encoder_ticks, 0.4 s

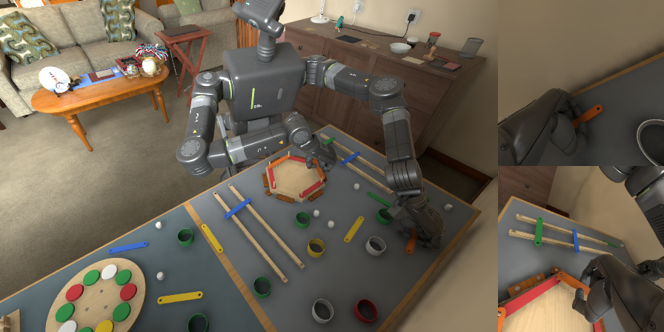R joints 94 22 -74 107 83 -67 5, 454 66 38, -5 1 -100, 22 98 0, 4, tips 18 32 107, 19 59 108, 6 44 64, -10 42 58, -21 41 53. L joints 113 15 -113 51 72 -66 78, 766 197 -4, 0 0 -100, -83 -55 0, 4, tips 18 -33 106, 19 -60 107, 7 -45 64, -10 -42 58, -22 -41 52. Torso joints 119. Base. Camera 940 -333 637, -68 20 -70, 31 95 -3
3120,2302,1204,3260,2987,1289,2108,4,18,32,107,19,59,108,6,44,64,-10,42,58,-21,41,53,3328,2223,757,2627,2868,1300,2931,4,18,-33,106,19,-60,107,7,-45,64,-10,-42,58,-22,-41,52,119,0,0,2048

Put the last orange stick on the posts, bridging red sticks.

3103,2307,1198,3259,2978,1302,2100,0,17,35,105,19,54,106,6,44,64,-10,42,58,-21,41,53,3327,2223,756,2626,2868,1300,2930,0,18,-35,105,19,-56,106,7,-45,64,-10,-42,57,-21,-41,53,119,0,0,2048
